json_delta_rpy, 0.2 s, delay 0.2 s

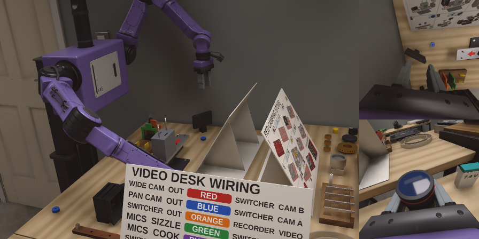R 705 -339 45, 89 -23 -38, -25 -97 0, 60. L 430 340 252, 0 0 -100, -29 -96 0, 39. Base. Camera 986 -1230 755, -38 85 -37, 92 38 -8

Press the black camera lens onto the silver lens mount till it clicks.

{"right": {"position": {"x": 0.0, "y": -0.3, "z": 39.0}, "grip": 0.53}}
